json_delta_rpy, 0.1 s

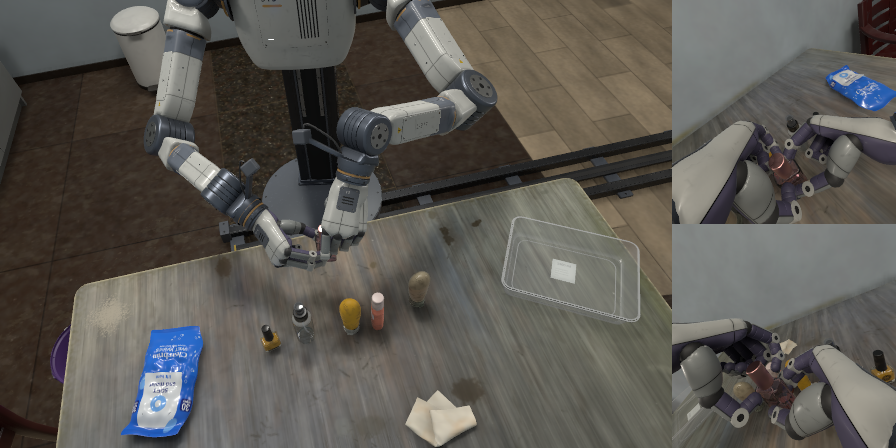R 654 67 144, -5 91 -42, 100 6 0, 15, tips 15 29 124, 23 59 125, 9 59 125, -10 43 56, -22 42 51. L 655 71 165, -3 -26 -96, -99 11 0, 19, tips 17 -23 107, 17 -71 108, 6 -43 74, -10 -40 66, -22 -38 59. Base. Camera 1157 131 888, -60 -5 -80, 0 100 -6

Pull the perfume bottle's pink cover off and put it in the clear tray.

{"right": {"grip": 0.01}}
